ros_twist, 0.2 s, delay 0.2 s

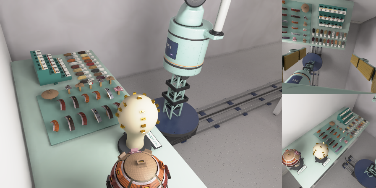R 596 -328 494, 0 0 -100, 0 -100 0, 176. Camera 1040 1067 788, -44 -68 -59, -87 49 8

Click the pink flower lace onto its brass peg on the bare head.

twist: {linear: {x: 0.003, y: 0.068, z: -0.055}, angular: {x: 0.00, y: 0.00, z: 0.00}}
gripper: {position: 0.136}
